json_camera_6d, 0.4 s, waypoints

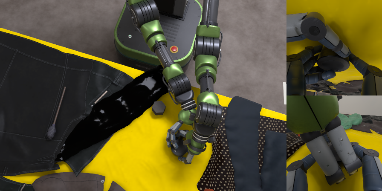R 146 194 1387, -27 95 -13, -96 -28 -6, 48, tips 0 -31 145, 12 23 145, -12 45 147. L 140 204 1404, -39 33 86, 11 94 -31, 52, tips 0 36 145, 12 -34 146, -12 -34 146. Camera 1398, 1 -37 -93
{"right": {"position": [0.146, 0.194, 1.387], "rotation": [0.095, -0.112, -0.989, -0.957, -0.284, -0.060], "gripper": 0.048, "thumb": [0.000, -0.031, 0.145], "index": [0.012, 0.023, 0.145], "middle": [-0.012, 0.045, 0.147]}, "left": {"position": [0.140, 0.204, 1.404], "rotation": [0.913, 0.031, 0.406, 0.106, 0.944, -0.311], "gripper": 0.052, "thumb": [0.000, 0.036, 0.145], "index": [0.012, -0.034, 0.146], "middle": [-0.012, -0.034, 0.146]}}

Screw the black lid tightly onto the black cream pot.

{"right": {"position": [0.145, 0.194, 1.387], "rotation": [0.113, -0.115, -0.987, -0.971, -0.222, -0.085], "gripper": 0.057, "thumb": [0.000, -0.037, 0.145], "index": [0.012, 0.027, 0.145], "middle": [-0.012, 0.051, 0.147]}, "left": {"position": [0.140, 0.205, 1.406], "rotation": [0.912, 0.027, 0.409, 0.110, 0.945, -0.309], "gripper": 0.038, "thumb": [0.000, 0.013, 0.139], "index": [0.012, -0.016, 0.142], "middle": [-0.012, -0.013, 0.140]}}
